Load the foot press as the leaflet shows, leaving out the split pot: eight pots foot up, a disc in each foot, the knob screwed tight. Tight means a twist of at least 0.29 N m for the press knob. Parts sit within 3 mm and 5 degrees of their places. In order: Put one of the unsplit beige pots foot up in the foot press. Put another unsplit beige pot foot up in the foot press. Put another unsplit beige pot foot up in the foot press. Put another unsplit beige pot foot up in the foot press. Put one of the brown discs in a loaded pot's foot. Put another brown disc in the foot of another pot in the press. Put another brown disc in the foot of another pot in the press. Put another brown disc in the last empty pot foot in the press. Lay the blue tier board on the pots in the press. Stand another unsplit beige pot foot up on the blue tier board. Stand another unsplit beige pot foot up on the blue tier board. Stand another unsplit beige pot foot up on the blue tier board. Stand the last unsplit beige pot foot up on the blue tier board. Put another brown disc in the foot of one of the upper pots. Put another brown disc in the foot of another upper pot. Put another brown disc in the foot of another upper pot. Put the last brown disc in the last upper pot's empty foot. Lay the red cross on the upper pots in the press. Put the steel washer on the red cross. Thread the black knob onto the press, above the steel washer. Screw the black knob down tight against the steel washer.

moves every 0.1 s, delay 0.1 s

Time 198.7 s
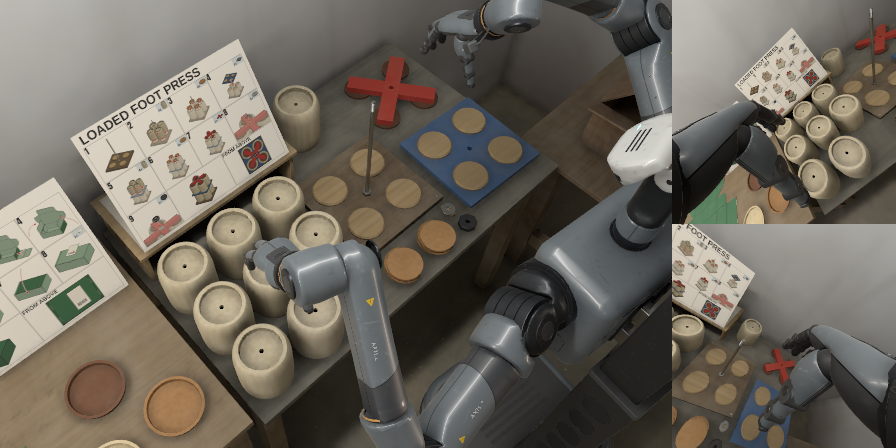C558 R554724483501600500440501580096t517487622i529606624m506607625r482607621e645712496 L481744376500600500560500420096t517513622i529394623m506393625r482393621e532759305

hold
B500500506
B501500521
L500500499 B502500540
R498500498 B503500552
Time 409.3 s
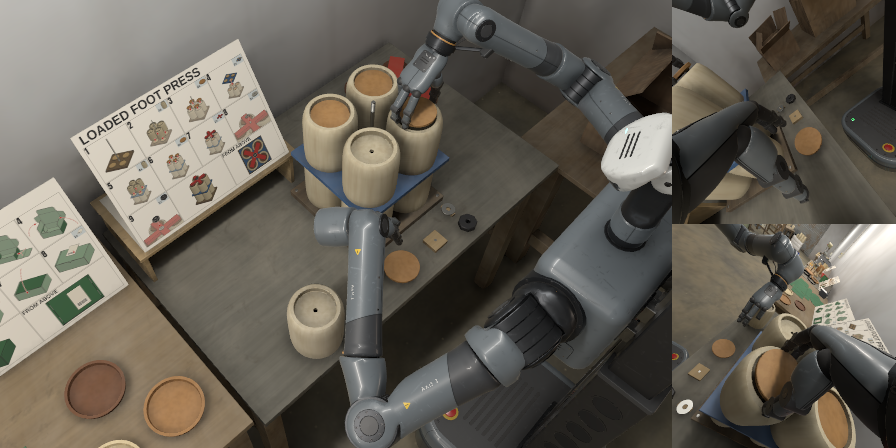C558 R544765491499600498427498432079t518500624i528596625m506596624r486543557e637762508 L524806426501600499427500431095t517509623i529398625m506397625r487460566e519783329

Rt500499500i500501500m500501500 L523542517
Rt500499500i500502500 L524543518
R500499500t500499500i500502500m500502500 L523540517501501500500
R500492500t500499500i500502500m500503500 L519534515
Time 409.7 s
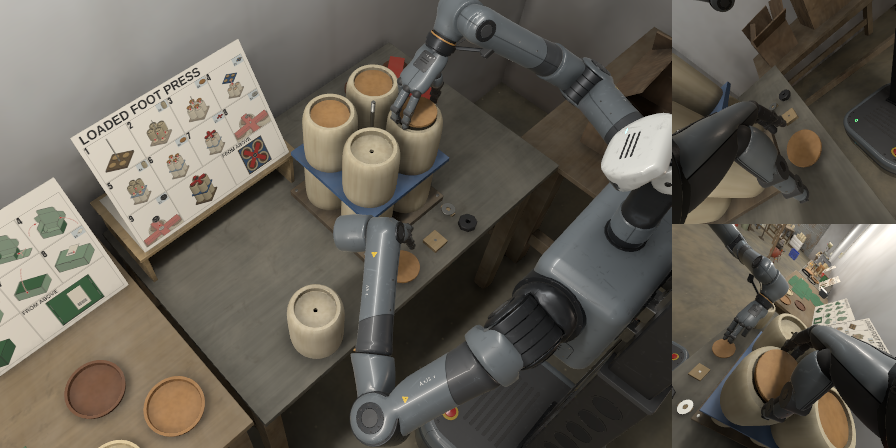C558 R544765491499600498427498432083t517497623i528597625m506597624r486543557e637762508 L534824434501600500427500431095t517509623i529398625m506397625r487460566e522791333

R501483499t500494500i500502501m500506500r500499501 L515527511501500500500
R506476496t500493500i500502501r500499505 L509516506
R512475493t500496500i500503500r500498506 L504506502
R521479489r500498506
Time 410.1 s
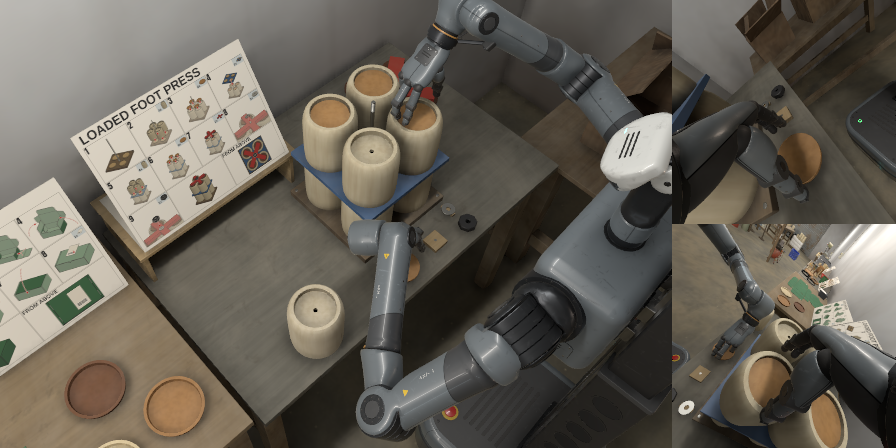C558 R545759490499600498427498432093t517492623i528600625m506602624r487542558e636759509 L540836439501600500427501432095t517509623i529398625m506397625r487460566e525796336

R529488486r500499505
R534501486
R536513487500500499500r500500502
R537527489r500500501
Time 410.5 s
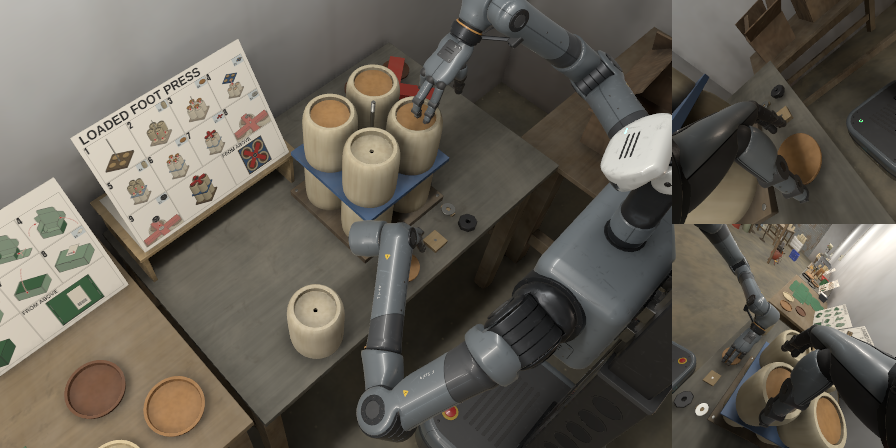C558 R556754485498600498427498432094t517491623i529601625m506603624r487540565e644759510 L540836439501600501427501432095t517509623i529398625m506397625r487460566e525796336

R535537491
R530545493500499499500
R524549493
R517552493
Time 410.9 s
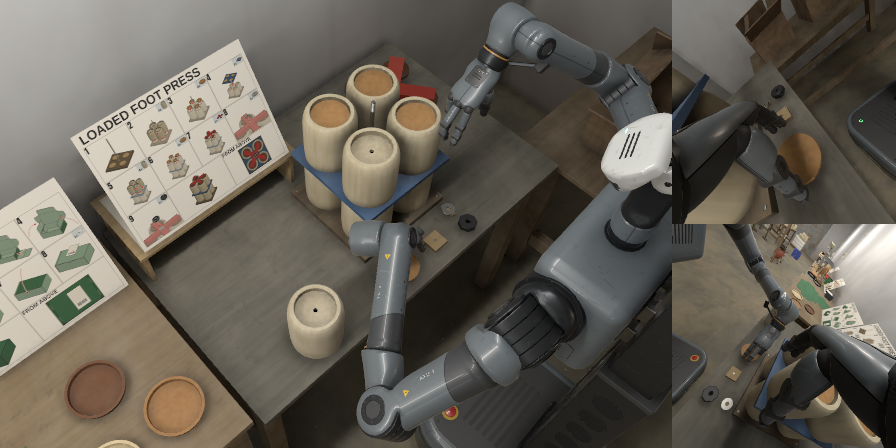C558 R571769481499600499427498432094t517491623i529601625m506603624r487540566e662768508 L540836439501600501427501432095t517509623i529398625m506397625r487460566e525796336

R512552493501500499500
R508548494
R506542495
R504531496
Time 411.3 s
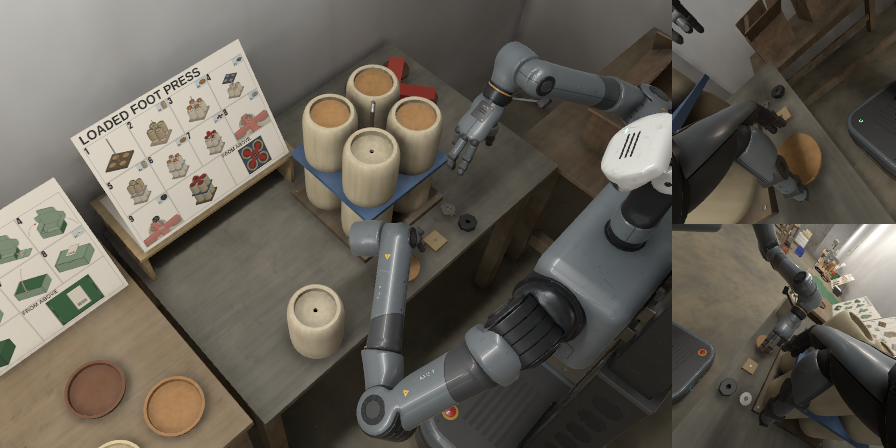C558 R577790479500600499427499432094t517491623i529601625m506603624r487540566e675776502 L540836439501600501427501432095t517509623i529398625m506397625r487460566e525796336

R502521497
R500510498
R500504500
hold
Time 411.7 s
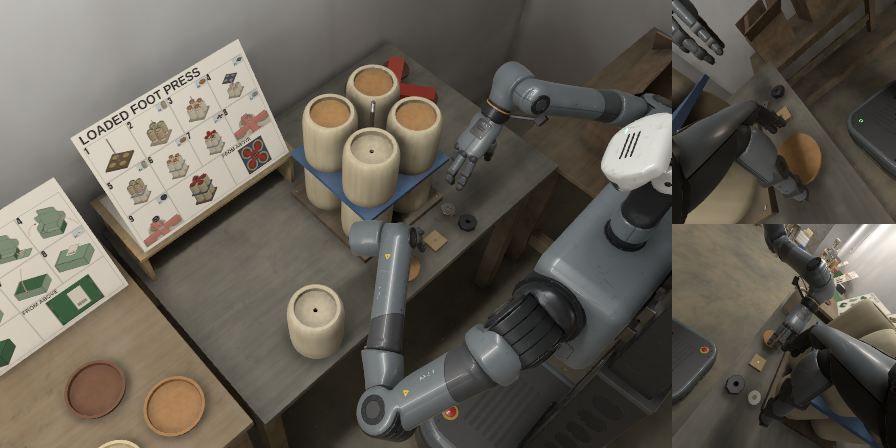C558 R578800477500600500427499432094t517491623i529601625m506603624r487540566e678780499 L540836439501600501427501432095t517509623i529398625m506397625r487460566e525796336

R500500500
hold
hold
L500506500
L500512500
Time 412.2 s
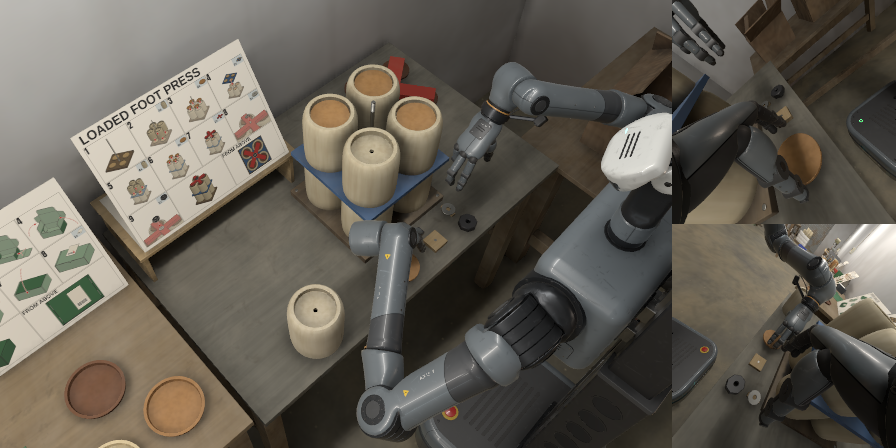C558 R578801477500600500427500432094t517491623i529601625m506603624r487540566e678780499 L540836439501600501427501432095t517509623i529398625m506397625r487460566e525796336

L500514500
L500514500
L500513500
L500511500
